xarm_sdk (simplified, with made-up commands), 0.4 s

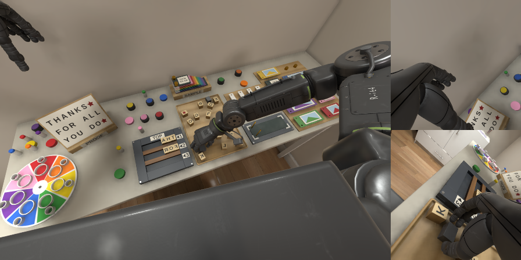R 331 -92 28, 0 0 -100, -8 100 0, 32, tips 12 18 104, 20 62 106, 5 62 106, -9 34 55, -19 34 49. L 482 260 393, 0 0 -100, -100 0 0, 81, tips 13 10 103, 18 -89 104, 3 -90 105, -11 -90 102, -24 -88 86. Base. Head -13 61. Camera 117 -14 589, 47 -10 -88, -22 -98 0
right.set_servo_cartesian([331.2, -92.0, 28.0, 179.8, -0.2, -175.2])
right.set_gripper_position(334)
right.move_thumb(12.1, 17.5, 104.1)
right.move_index(19.8, 61.8, 105.6)
right.move_middle(5.0, 61.8, 105.5)
right.move_ring(-8.5, 34.2, 55.1)
right.move_little(-18.6, 33.7, 48.9)
left.set_servo_cartesian([481.7, 259.7, 393.3, 179.9, 0.0, -90.0])
left.set_gripper_position(850)
left.move_thumb(12.6, 10.3, 103.3)
left.move_index(17.7, -89.1, 104.2)
left.move_middle(3.3, -89.6, 105.2)
left.move_ring(-10.5, -90.1, 102.1)
left.move_little(-23.7, -87.9, 85.7)
base.move(0.0, 0.0, 0.0)
head.move(-12.5, 61.3)

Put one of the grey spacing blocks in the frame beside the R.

right.set_servo_cartesian([331.0, -92.8, 28.2, 179.8, -0.2, -175.2])
right.set_gripper_position(225)
right.move_thumb(12.2, 21.9, 104.3)
right.move_index(19.8, 56.3, 104.6)
right.move_middle(5.0, 57.5, 104.6)
right.move_ring(-8.6, 34.4, 55.1)
right.move_little(-17.6, 32.7, 49.9)
left.set_servo_cartesian([481.7, 259.6, 393.2, 179.9, 0.0, -90.0])
